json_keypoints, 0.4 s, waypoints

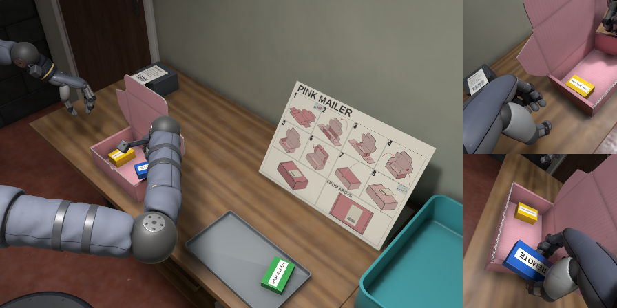R 525 -130 888, -1 -1 -100, 33 94 -1, 40, tips 15 19 124, 23 74 125, 6 74 125, -10 42 56, -22 42 51. L 494 194 924, -9 -24 -97, -93 36 0, 24, tips 15 -27 124, 21 -66 125, 4 -66 125, -12 -67 121, -28 -69 109. Base. Camera 41 -922 1750, 52 53 -67, 71 -71 0
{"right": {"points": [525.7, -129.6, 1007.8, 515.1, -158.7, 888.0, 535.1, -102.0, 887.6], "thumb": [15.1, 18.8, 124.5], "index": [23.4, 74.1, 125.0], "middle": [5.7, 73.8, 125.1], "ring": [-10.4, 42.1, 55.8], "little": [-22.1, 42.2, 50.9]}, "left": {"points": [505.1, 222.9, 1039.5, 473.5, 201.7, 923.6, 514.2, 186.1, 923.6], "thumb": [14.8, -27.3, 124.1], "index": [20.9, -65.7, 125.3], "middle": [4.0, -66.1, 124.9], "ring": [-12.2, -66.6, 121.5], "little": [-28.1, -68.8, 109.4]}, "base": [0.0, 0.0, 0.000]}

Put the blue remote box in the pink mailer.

{"right": {"points": [533.8, -54.3, 1004.9, 533.6, -77.5, 885.0, 533.0, -31.9, 884.9], "thumb": [16.0, 30.3, 122.4], "index": [22.9, 68.5, 124.1], "middle": [6.4, 68.2, 123.0], "ring": [-10.6, 42.3, 55.7], "little": [-21.7, 42.1, 50.7]}, "left": {"points": [505.1, 223.0, 1039.1, 473.3, 201.9, 923.3, 514.3, 186.1, 923.2], "thumb": [14.8, -27.0, 124.2], "index": [20.9, -65.9, 125.4], "middle": [4.0, -65.7, 124.8], "ring": [-12.3, -66.4, 121.5], "little": [-28.0, -68.6, 109.4]}, "base": [-0.2, 0.0, 0.000]}
